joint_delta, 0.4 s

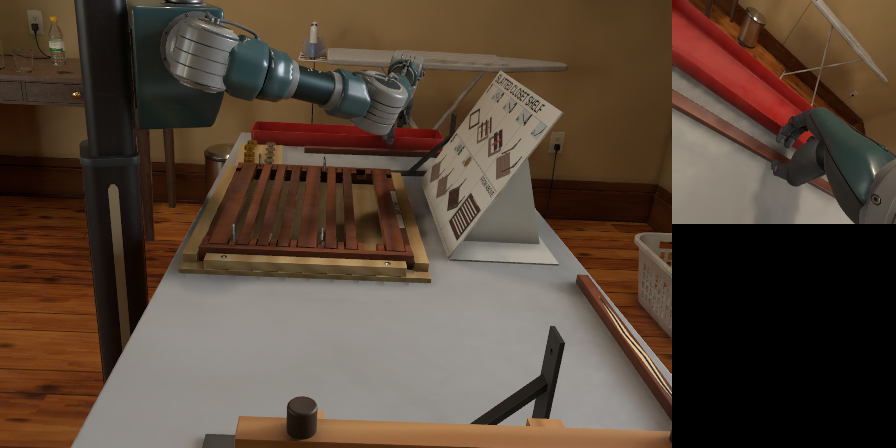R joints 73 -2 -73 59 76 -60 -15, 601 224 47, 0 0 -100, 34 94 0, 25, tips 14 27 124, 24 67 125, 6 67 125, -10 40 66, -21 39 59. Torso joints 612. Base. Camera -125 -1251 464, 34 86 -38, 93 -35 5

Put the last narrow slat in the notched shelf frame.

R510499477489529514484501t500500500i499500500m500500500r500500500l500500500 B500500500
